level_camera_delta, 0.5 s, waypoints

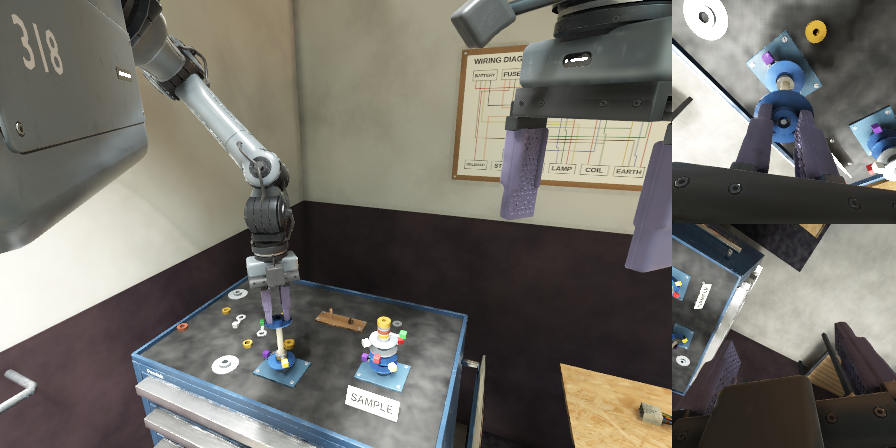R 171 88 244, 0 100 0, 31 0 -95, 94. L -129 406 620, 3 99 -10, 95 0 31, 24. Base. Camera 542, -1 33 94, 100 3 0

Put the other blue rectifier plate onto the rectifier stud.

R500500500 L500512499491477496476 B500500500
